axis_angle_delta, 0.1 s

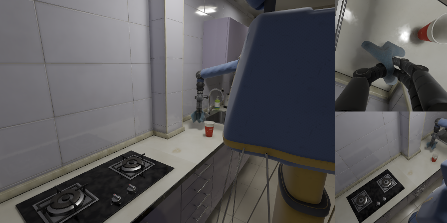R 578 -897 190, 0 0 -100, -20 98 0, 0, tips 0 -10 177, 15 9 179, -15 9 179. Base. Camera 56 826 637, 44 -86 -25, -89 -45 -1

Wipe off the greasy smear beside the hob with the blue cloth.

position: 0.0 0.0 0.0; thumb: 0.0 2.9 -1.6; index: 0.0 -2.2 -1.1; middle: 0.0 -2.3 -1.2
base: 0.0 0.0 0.0
